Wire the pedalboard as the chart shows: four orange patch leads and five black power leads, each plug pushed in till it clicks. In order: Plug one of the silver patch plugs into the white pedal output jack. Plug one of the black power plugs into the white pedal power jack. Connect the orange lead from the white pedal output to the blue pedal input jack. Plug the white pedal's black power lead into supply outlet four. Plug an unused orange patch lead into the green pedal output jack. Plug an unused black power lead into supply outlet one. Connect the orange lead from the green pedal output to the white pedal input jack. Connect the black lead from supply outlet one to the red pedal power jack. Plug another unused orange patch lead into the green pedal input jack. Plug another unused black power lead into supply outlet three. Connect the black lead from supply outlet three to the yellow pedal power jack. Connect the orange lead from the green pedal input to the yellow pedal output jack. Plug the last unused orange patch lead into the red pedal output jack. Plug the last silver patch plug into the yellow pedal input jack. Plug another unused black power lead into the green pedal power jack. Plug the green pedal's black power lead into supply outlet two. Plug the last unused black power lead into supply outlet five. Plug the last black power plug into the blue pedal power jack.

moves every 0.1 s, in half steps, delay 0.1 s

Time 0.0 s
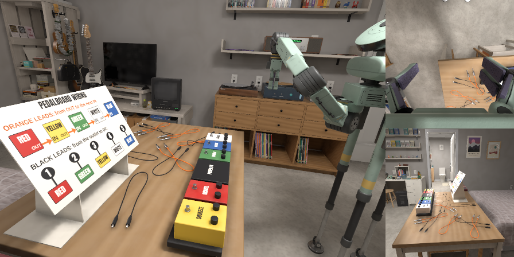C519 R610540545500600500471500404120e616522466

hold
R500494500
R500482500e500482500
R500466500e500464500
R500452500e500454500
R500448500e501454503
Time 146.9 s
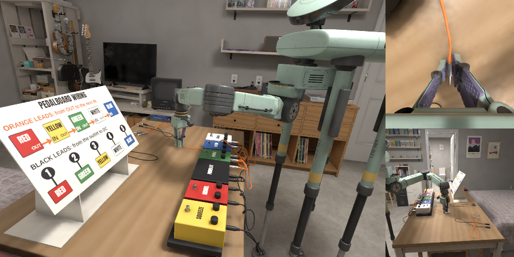C519 R488610502500600500427500432012e522535420

R500488500
R500474500
R500452500
R500434500e509464500
R498420495e512458499
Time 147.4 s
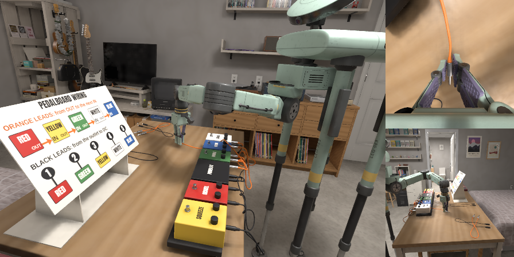C519 R488605503500600500427500432012e523532419

R497414488e515460496
R497410474498498499500e524460487
R495410460498496499500e532460480
R491408445500494500500e540462470
R489408435500492500500e543466469
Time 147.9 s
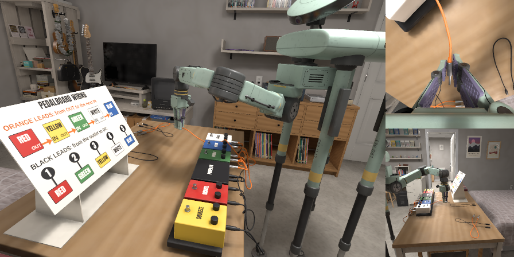C519 R488582497500600500428499431012e528521417

R488412432501492498500e541468473
R489414430499492497500
R487416430498492499500
R488420426497492501500
R490434418498492499500e542480478
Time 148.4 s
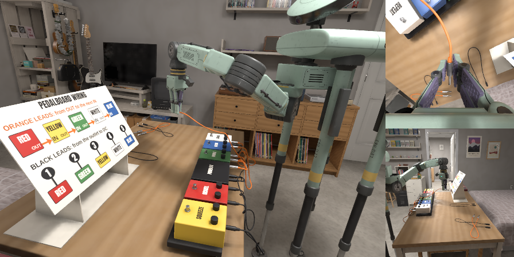C519 R485558479500600500433500426012e539513409

R492454410498492499500e541488473
R491474401500492500500e542500467
R493486393500492500500e546508464
R495494385498492499500e546512464
R494496387498492499500e541512469
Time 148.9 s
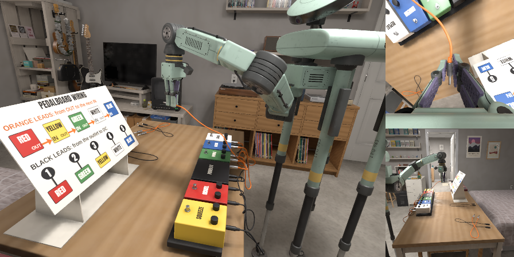C519 R482546454500600500439500421012e551512401

R494496387498492499500e537512473
R496496387499492502500e535512477
R503496391499492502500e537510478
R512496391498492499500e539508478
R527498396498492499500e546508477
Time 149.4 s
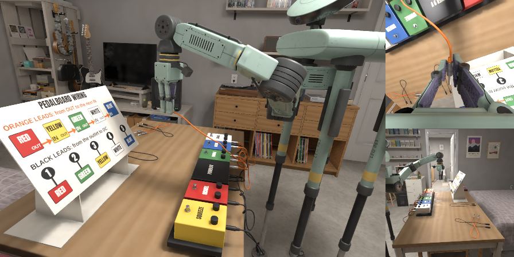C519 R482545424500600501445500416012e561515394

R542502401498492499500e556510475
R556502405498492499500e567512474
R562502405498492499500e572506479
R563504408500492500500e578488488
R565504409500492500500e574486493
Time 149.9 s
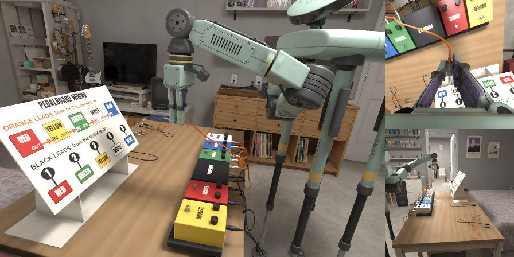C519 R494545397500600500451500413012e577518387

R566502407498492499500e568498492
R564504406498492499500e557510491
R565506405500492500500e554510494
R567506410500492500500e548510496
R569512415498492499500e548512496
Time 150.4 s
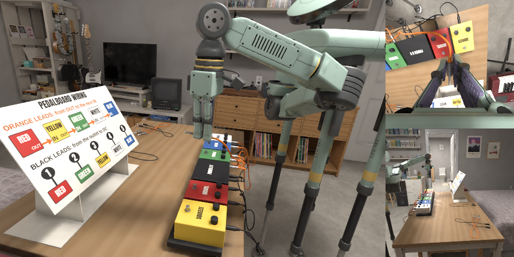C519 R511546372500600500458500409012e595518385

R572522423498492499500e552512498
R576536436498492499500e565500506
R584548444498492499500e574504508
R584554453500492500500e573520505
R587560457500492500500e571532505
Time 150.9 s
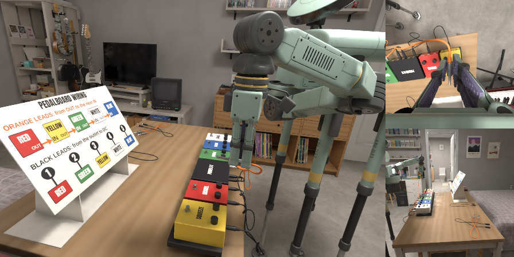C519 R531554353500600499465499406012e611520386

R586560459500492500500e567536507
R582558461500492500500e563532512
R572560470501492498500
R552558487501492498500
R522556515498492499500
